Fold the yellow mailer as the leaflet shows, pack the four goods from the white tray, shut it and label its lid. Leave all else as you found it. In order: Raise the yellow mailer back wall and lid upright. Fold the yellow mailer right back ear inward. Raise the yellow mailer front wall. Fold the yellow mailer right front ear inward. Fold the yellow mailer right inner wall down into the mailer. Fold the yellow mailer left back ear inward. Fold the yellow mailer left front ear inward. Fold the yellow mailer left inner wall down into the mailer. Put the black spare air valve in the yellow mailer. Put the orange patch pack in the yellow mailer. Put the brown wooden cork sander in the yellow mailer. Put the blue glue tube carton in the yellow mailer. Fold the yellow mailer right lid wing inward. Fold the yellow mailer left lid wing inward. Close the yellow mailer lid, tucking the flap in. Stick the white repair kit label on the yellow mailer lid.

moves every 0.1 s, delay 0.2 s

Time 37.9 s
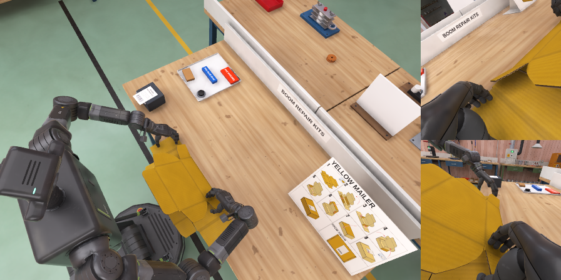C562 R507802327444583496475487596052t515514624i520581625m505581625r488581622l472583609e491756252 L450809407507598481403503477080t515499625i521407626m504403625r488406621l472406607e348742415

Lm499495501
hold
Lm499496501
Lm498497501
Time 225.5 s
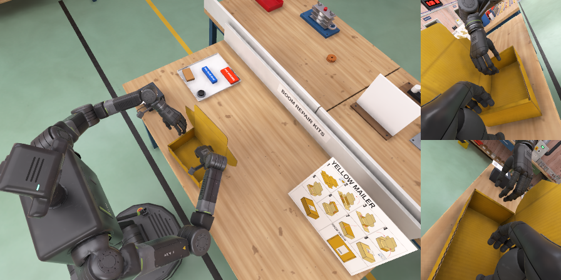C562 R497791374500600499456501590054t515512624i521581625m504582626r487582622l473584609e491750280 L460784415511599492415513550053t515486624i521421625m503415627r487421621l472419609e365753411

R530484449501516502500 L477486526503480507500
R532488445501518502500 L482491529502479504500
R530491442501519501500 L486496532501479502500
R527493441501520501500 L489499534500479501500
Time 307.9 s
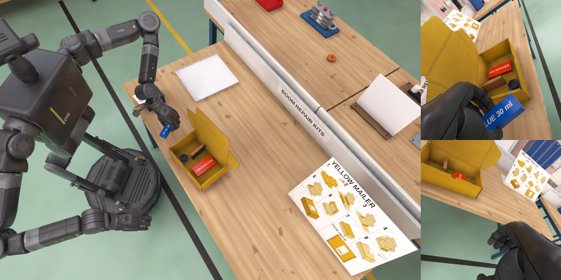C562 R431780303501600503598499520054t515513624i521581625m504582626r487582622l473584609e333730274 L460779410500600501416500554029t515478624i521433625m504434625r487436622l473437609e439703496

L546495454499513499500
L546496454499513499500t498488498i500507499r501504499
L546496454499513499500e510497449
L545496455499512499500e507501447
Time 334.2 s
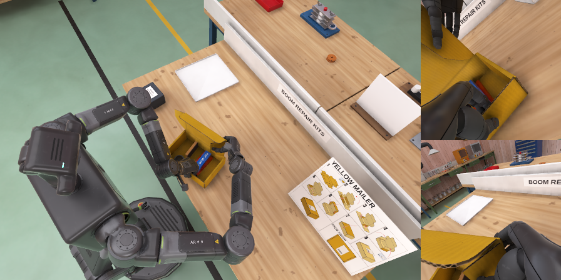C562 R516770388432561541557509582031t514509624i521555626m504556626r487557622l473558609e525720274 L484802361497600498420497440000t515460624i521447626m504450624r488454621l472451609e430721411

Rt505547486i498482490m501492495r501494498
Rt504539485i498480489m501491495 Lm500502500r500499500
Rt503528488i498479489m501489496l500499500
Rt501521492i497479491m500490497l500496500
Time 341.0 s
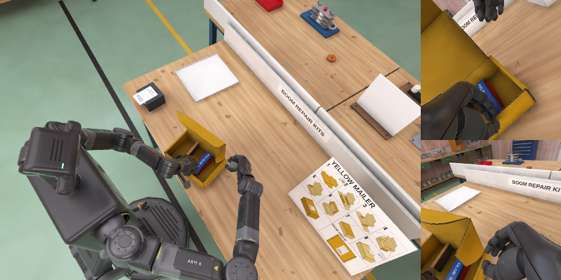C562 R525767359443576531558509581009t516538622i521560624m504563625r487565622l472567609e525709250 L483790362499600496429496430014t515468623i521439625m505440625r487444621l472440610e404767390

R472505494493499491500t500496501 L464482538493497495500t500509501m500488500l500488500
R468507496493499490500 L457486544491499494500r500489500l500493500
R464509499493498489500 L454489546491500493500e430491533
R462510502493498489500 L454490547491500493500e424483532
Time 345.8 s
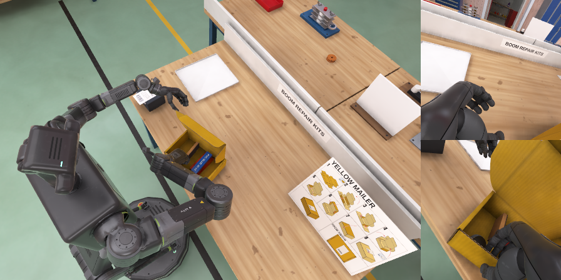C562 R467799376498600497559503581020t515529624i521564625m504564625r487565622l472567609e513728309 L469779445549561438429486431046t515483624i521423625m505423625r487422622l472421610e361752418

Rt500505500i500496500m500496500r500495500l500495500
hold
Ri500496500m500495500r500495500l500495500
Rt500504500i500496500m500495500r500495500l500494500
Rt500504500i500496500m500495500r500495500l500495500
Ri500495500m500495500r500495500l500494500
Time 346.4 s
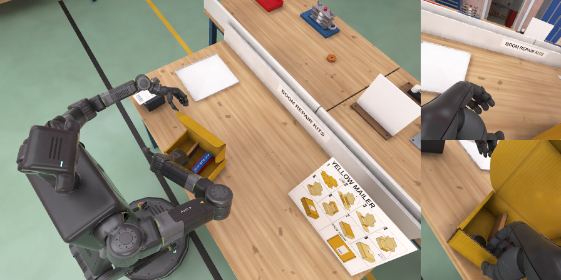C562 R467799376498600497559503581011t515534624i521560625m504559625r487560622l472561609e513728309 L469779445549561438429486431046t515483624i521423625m505423625r487422622l472421610e361752418

Rt500504500i500495500m500495500r500495500l500495500
Rt500499500i500495500m500495500r500495500
Ri500495500
Rt501511496i499496498m500499499r500497500l500497500
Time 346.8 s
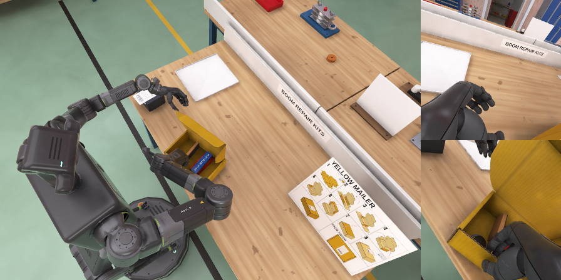C562 R467799375498600497559503581002t515537625i521555625m504553625r487553622l472554610e513728309 L469779445549561438429486431046t515483624i521423625m505423625r487422622l472421610e361752418

Rt503528488i499488494m501495496
Rt505540478i498481489m501491494
Rt505539477i498479488m501489493r502492496
Rt505538478i498478488m500488494
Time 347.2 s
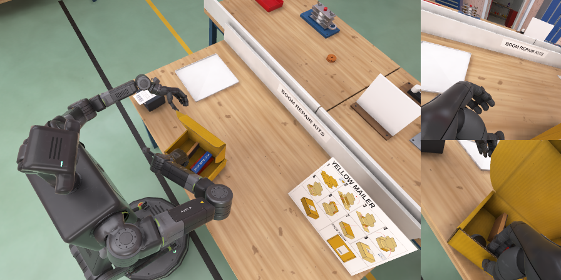C562 R467799376498600497559503581000t516540623i521553625m504552625r487551622l472551610e513728309 L469779445549561438429486431046t515483624i521423625m505423625r487422622l472421610e361752418

R500501499 L500499499
R500506499
R500508499m503489494
R500508498
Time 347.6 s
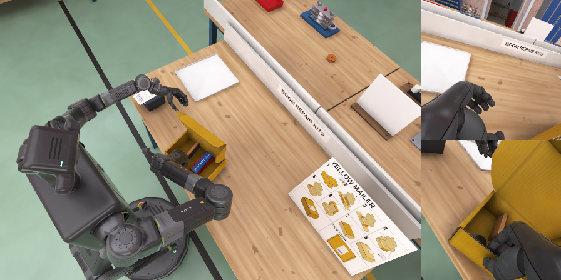C562 R467800376498600497558503581000t515540623i520552625m501551624r488550622l472551609e513728309 L469779445549561438429486431046t515483624i521423625m505423625r487422622l472421610e361752418

R501508499499502500500 L505499498500501500500
R502508500499504500500t506539476i499480489m501490494r500495497 L514499496500503500500
R502508500499506501500 L522499494500505500500
R503508501499507501500 L526499493500506500500
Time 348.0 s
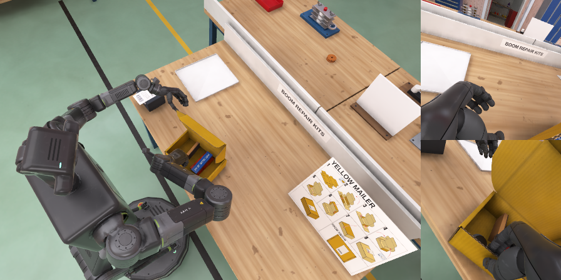C562 R467800376499600498559503581000t515540623i520552624m504551624r488550622l472551609e512729310 L470779444549561437429486431046t515483624i521423625m505423625r487422622l472421610e363752418

R504508502499507500500 L526500493500506500500
R504508502500507500500 L526500493500506500500
R504508502500506500500i498482490m503491495l501498499 L521499494500505500500
L513499496
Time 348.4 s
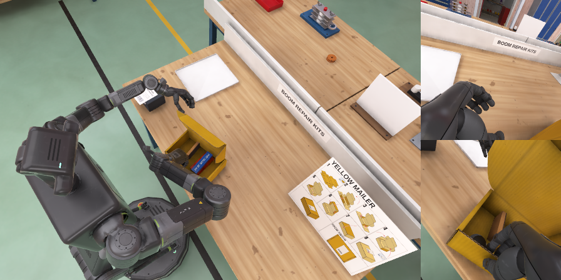C562 R467800376498600497565503576000t515539624i522550624m502551624r487550621l472551610e511730311 L479779442544561434423486437046t515483624i521423625m505423625r487422622l472421610e374752418

hold
hold
hold
hold
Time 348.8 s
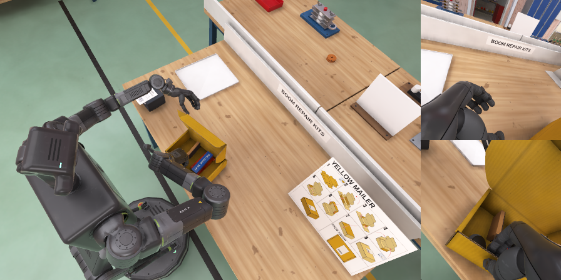C562 R467800377498600497567503574000t514539624i520550623m503551624r487551621l472551609e511731311 L483779440541561432421486440046t515483624i521423625m505423625r487422622l472421610e377752418

L501500501
L502501502
L502501502
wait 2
L494500492500495500500
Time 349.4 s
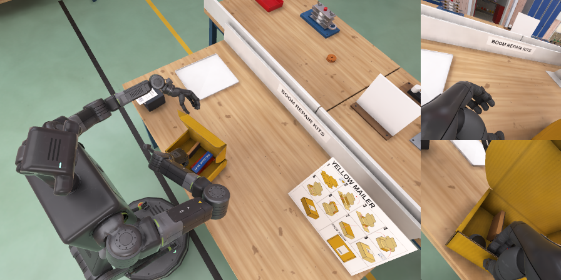C562 R467800377498600497567503574000t514539624i520550623m503551624r487551621l472551609e511731311 L483779441541561432421486440046t515483624i521423625m505423625r487422622l472421610e378752418

L487500483500490500500
L480501478
L478500478500497500500
L480502478
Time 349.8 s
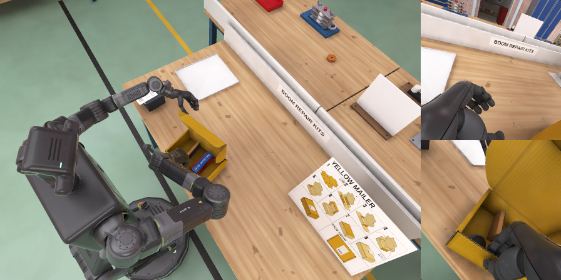C562 R467800377498600497567503574000t514539624i520550623m503551624r487551621l472551609e511731311 L480779437547561436427486434046t515483624i521423625m505423625r487422622l472421610e368754417

L484503475t500501500
L490502473
L498499472
L508494472t502505500
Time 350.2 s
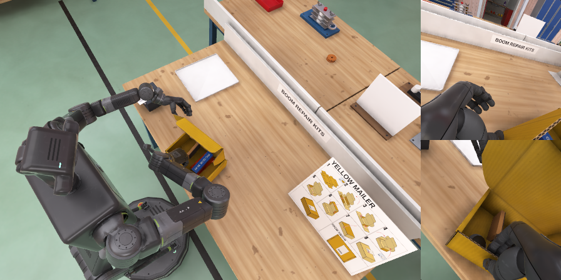C562 R467800377498600497567503574000t514539624i520550623m503551624r487551621l472551609e511731311 L472780428548561437427487433043t514480624i521423625m505423625r487422622l472421610e358755414

L516490475t503507501
L523485479t504507501
L526484484t505506501
L528484489
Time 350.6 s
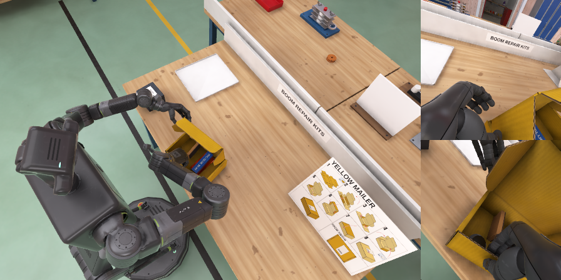C562 R467800377498600497567503574000t514539623i520550623m503551624r487551621l472551609e511730311 L475778418547561436427487433045t512482624i521423625m505423625r487422622l472421610e360757413

L527486493t505502500
L519490497t505500500
L510495499t505498500
Lt504496500
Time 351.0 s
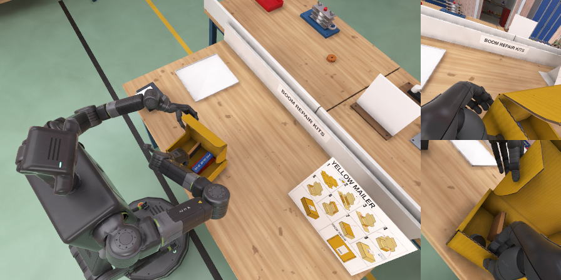C562 R467800377498600498567503574000t514539623i520551624m503551624r487551621l472551609e511730311 L485772415547561436427486433051t514488624i521423625m505423625r487422622l472421610e370757414

hold
Lt502495500
L502499499501498500500t500499500i500505500m499504500r500505500l501503500
L503498498501497498500t499500500
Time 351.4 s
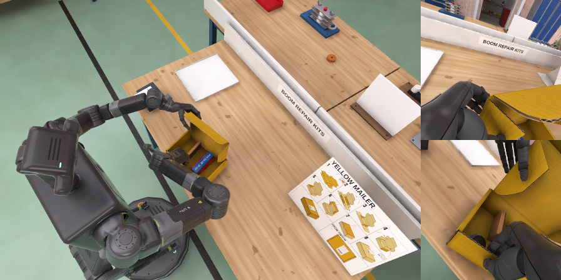C562 R467800377498600498567503574000t514539623i520551624m503551624r487551621l472551609e511730311 L486771415547561436427486433049t516487624i521423625m505423625r487422622l472421610e370757414

L504498498502496497500i500505500m500504501r500505500l500503500e497502499
L504498498502496497500i500505500m500504500r500506500l500503500
L503499499502497498500i500505500m500504500r500506500l500503500
L502499499i500505500m500505500r500506500l500503500
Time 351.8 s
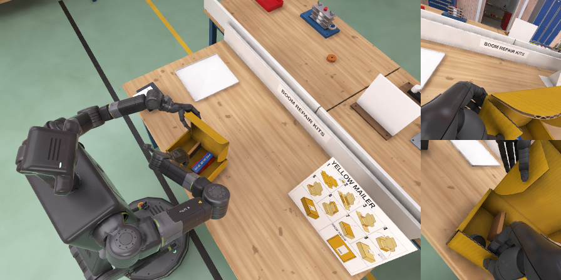C562 R467800377498600498567503574000t514539623i520551624m503551624r487551621l472551609e511731311 L487771415551561439429490430045t514487624i521428625m504427625r487427622l472424610e369758413

L502499499501499500500i500505500m500505500r500506500l500504500
Li500505500m500505500r500506500l500504500
Li500505500m500505500r500506500l500504500
Li500505500m500505500r500506500l500505500
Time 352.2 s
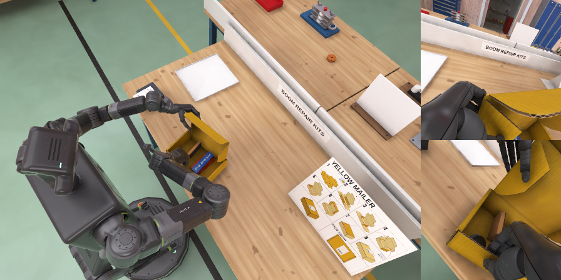C562 R467800377498600498567503574000t514539623i520551624m503551624r487551621l472551609e511731311 L487770414553561441431492429040t514488624i521434625m504432625r487434622l472427610e369758413

Li500505500m500505500r500506500l500505500
Li500505500m500505500r500506500l500506500
Li500505500m500505500r500501499l500506500
Li500505500m500505500l500506500
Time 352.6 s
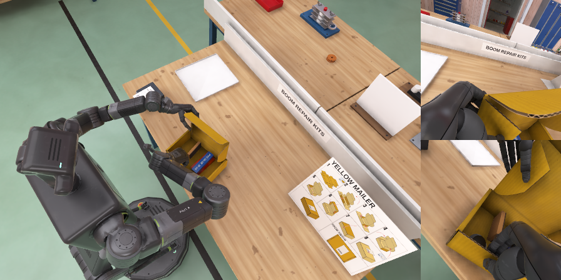C562 R467800377498600498567503574000t514539623i520551624m503551624r487551621l472551609e511731311 L487770414553561442431492428033t514488624i521441625m504439625r487442622l472434610e369758413

L501500500i500506500m500505500l500506500
Li500500499m500505500l500506499
Lt502484499i499505498m500501499l500507499
Lt503466493i499512494m501504497r501502499
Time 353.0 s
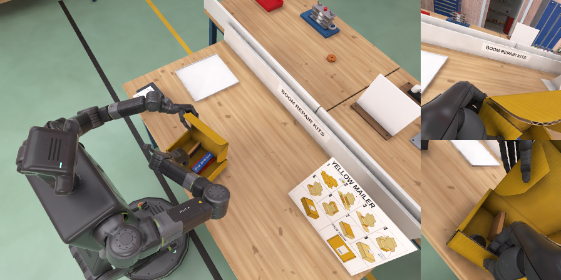C562 R467800377498600498567503574000t514539623i520551624m503551624r487551621l472551609e511731311 L487770414553561442431492428030t514490624i521445626m504444626r487442621l472442610e369758413

Lt505453485i498521490m501509494r501504499
Lt504461485i498522488m501512493
Lt503471487i497524487m500512495r500503499l501501500
Lt502478492i497523490m500511497l501504500
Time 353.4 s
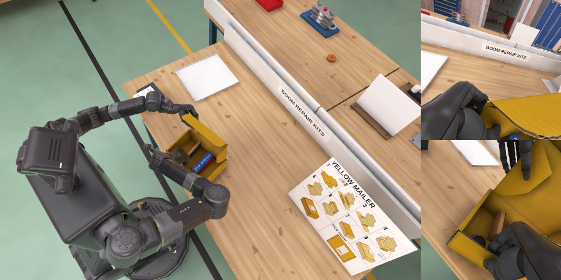C562 R467800377498600498567503574000t514539623i520551624m503551624r487551621l472551609e511731311 L488771414553561442431492428003t516467621i522450624m505448623r488445620l472448609e369758413

Lt501487496i498513495m501506498l500502500
Lt501496499i500501499m502500499r500499501l500499500
Lt501498499i502496500m501497499r500498501
Lt501499499i503496500m500497499r500497501l500496500
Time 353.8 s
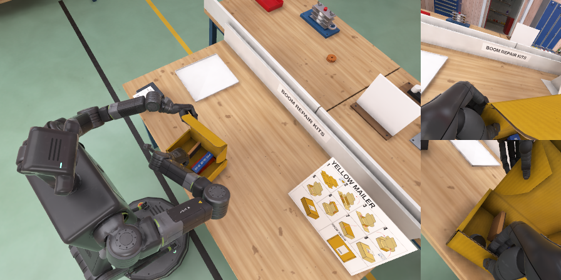C562 R467800377498600498567503574000t514539623i520551624m503551624r487551621l472551609e511731311 L488770414554561442431492428003t515469623i519452624m504450624r488447620l472450609e369758413

Lt501500499i501497499m500497499r500497500l499496500
L501500500t500501499i500498499m500497499r500496500l499496500
Lt500507500i500488500m501489500r500490500l500492500
Lt500509502i500483501m500487502r500489501l500488500
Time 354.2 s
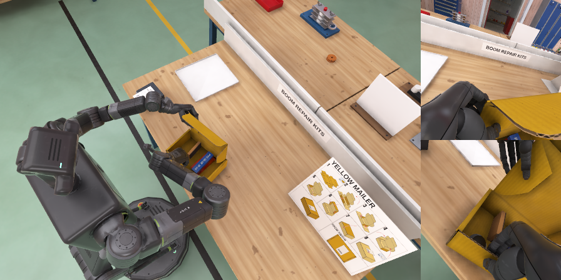C562 R467800377498600498567503574000t514539623i520551624m503551624r487551621l472551609e511731311 L487771414553561442431492428010t515471622i522447624m504446623r488444620l472445609e369758413

Lt500510502i499485501m500489502r500490501l500489501
Lt501508502i499493501m499494502l500490500
Li499499501l501494500
L500499501
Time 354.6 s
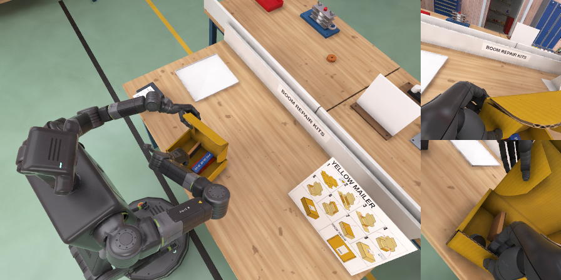C562 R467800377498600498567503574000t514539623i520551624m503551624r487551621l472551609e511731311 L487771414553561442431492428035t514482624i521430625m504433625r488432621l472433609e369758413

L496498504t501499500i500501500
L488496511t501497500
L482495516t501496500
L479494519t501496500
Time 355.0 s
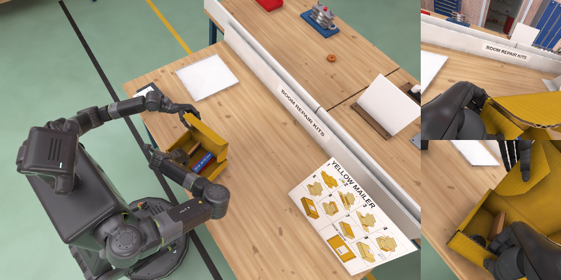C562 R467800377498600498567503574000t514539623i520551624m503551624r487551621l472551609e511731311 L486770415553561442431492428040t515486625i521431626m504431625r488431621l473428609e367757414

L479493518t501496500
L480493518t500497500
L483494515t500497500
L491496509t499496500
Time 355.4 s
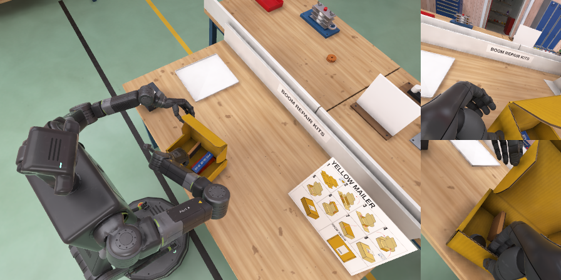C562 R467800377498600498567503574000t514539623i520551624m503551624r487551621l472551609e511731311 L478768423553561442431492428035t516481625i521431625m504431625r488431621l473428609e359753416

Lt500496500
L501500500
Lt500498500
Rt506535481i500484492m502492496r502495498
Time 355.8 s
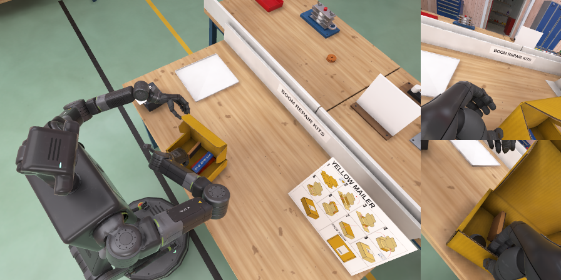C562 R467800377498600498567503574000t514539623i520551624m503551624r487551621l472551609e511731311 L474766426553561442431492428031t515477625i521431625m504431625r488431621l473428609e357752417

Rt502516494i500493497m501496498r501498499l500499500
Rt500499500i500501500m499500500r499500500l500501500
Rm499501500r499501500
Rt500499500i500502500m499502500r500502500l499502500
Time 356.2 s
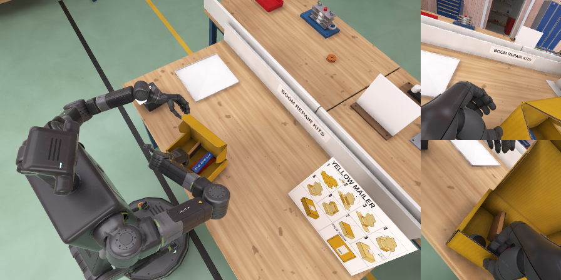C562 R468800377498600498567503574000t515538624i520551624m503551624r487551622l472551610e511731311 L474767426553561442431492428030t515476625i521431625m504431625r488431621l473428609e356752417

Rt500499500i500502500m500503500r500503500l500503500
Rt500497499i500505500m500505500r500505500l500505500
Rt500490500i500512501m500512501r500511500l500516500
Rt501488500i501514501m501514501r501515500
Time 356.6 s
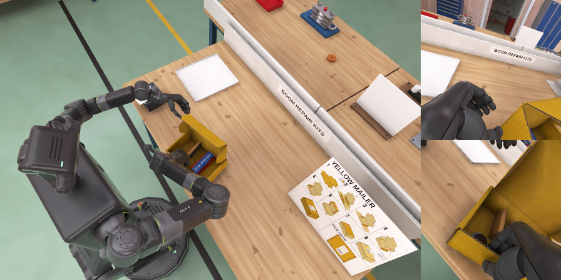C562 R468802377498600497568504573004t514535624i520554624m503555624r486555622l472555609e510732311 L474767426553561442431492428030t515476625i521431625m504431625r488431621l473428609e357752417

Rt501491501i501511501l500510500
Rl501506500
hold
hold
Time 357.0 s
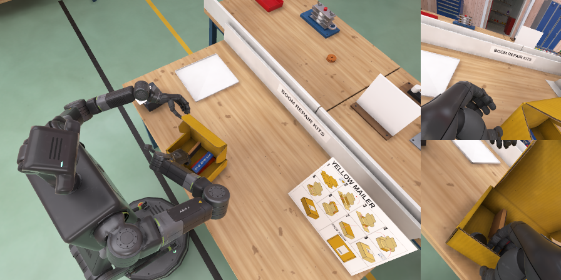C562 R468802377498600497568504573029t515524624i521568625m504569625r487569622l472569610e510732311 L474767426553561442431492428030t515476625i521431625m504431625r488431621l473428609e357752417

hold
R500498499
R500486499500498500500e504489502
R500470499500496500500e508480501
R504461496501495500500e513475495
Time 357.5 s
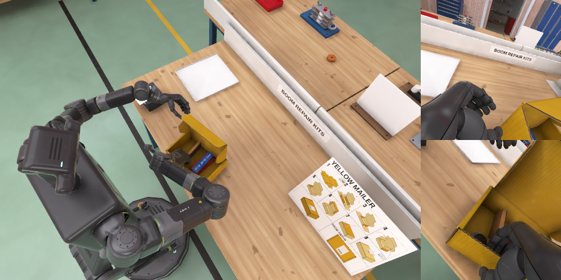C562 R468801377498600497568504574030t515524624i521569625m504569625r487570622l473572610e511731311 L474767426553561442431492428030t515476625i521431625m504431625r488431621l473428609e357752417

R509462490501494501500e517475485
R521469480501494502500e523476469
R533476470501494503500e527476451
R543482462502495504500e527477434
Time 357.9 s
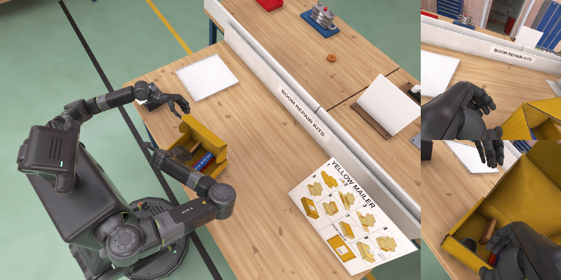C562 R472786374497600498562503579030t515524624i521569625m504569625r487570622l473572610e517721305 L474767426553561442431492428030t515476625i521431625m504431625r488431621l473428609e357752417

R548485458502495505500e522478422
R551487456502494505500e514478416
R552488456502493503500e505478417
R552490458502492502500e497477422
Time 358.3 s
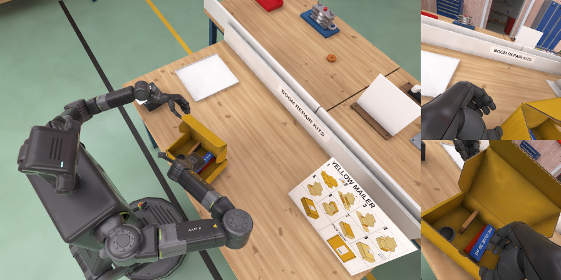C562 R490780359491600500555505583030t515524624i521569625m504569625r487570622l473572610e527712276 L474767426553561442431492428030t515476625i521431625m504431625r488431621l473428609e357752417

R554493460502492500500e490481432
R556496463502491498500e487482440
R556498466502490497500
R557499468502489495500
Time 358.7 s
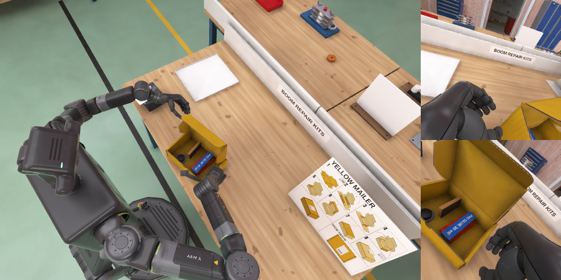C562 R512777343490599502545503589030t515524624i521569625m504569625r487570622l473572610e525704248 L474767426553561442431492428030t515476625i521431625m504431625r488431621l473428609e356752417

R559501469502488493500
R558503470501487493500
R556503472501488493500
R541501479501491494500
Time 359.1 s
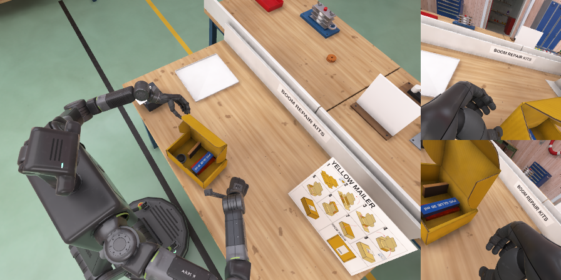C562 R535778331497600504531497595030t515524624i521569625m504569625r487570622l473572610e520700235 L474767426553561442431492428030t515476625i521431625m504431625r488431621l473428609e357752417

R520500489
R504499497500498499500
hold
hold
